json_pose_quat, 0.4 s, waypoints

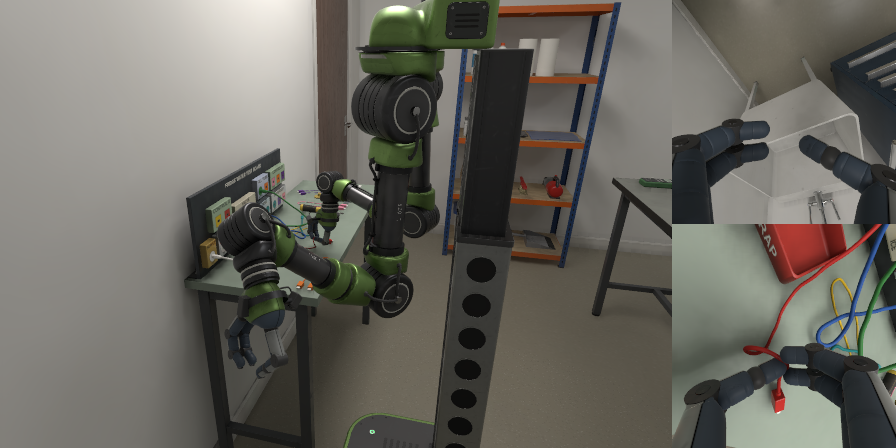R 423 -352 898, 49 -23 -84, 64 -56 53, 0, tips 0 -6 130, 12 5 131, -12 6 131. L 253 521 1052, 9 28 -96, -85 52 7, 27, tips 0 22 129, 12 -21 131, -12 -21 130. Base. Camera -27 1039 1544, 24 -90 -37, -97 -26 0
{"right": {"position": [0.423, -0.352, 0.898], "rotation": [0.219, 0.865, 0.413, 0.179], "gripper": 0.000, "thumb": [0.000, -0.006, 0.130], "index": [0.012, 0.005, 0.131], "middle": [-0.012, 0.006, 0.131]}, "left": {"position": [0.253, 0.521, 1.052], "rotation": [0.109, -0.480, 0.864, 0.102], "gripper": 0.027, "thumb": [0.000, 0.022, 0.129], "index": [0.012, -0.021, 0.131], "middle": [-0.012, -0.021, 0.130]}, "base": [0.000, 0.000, 0.000]}

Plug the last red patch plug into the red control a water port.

{"right": {"position": [0.418, -0.356, 0.897], "rotation": [0.119, 0.970, 0.140, 0.159], "thumb": [0.000, 0.003, 0.124], "index": [0.012, -0.001, 0.127], "middle": [-0.012, -0.001, 0.127]}, "left": {"thumb": [0.000, 0.023, 0.130], "index": [0.012, -0.022, 0.131], "middle": [-0.012, -0.022, 0.131]}}
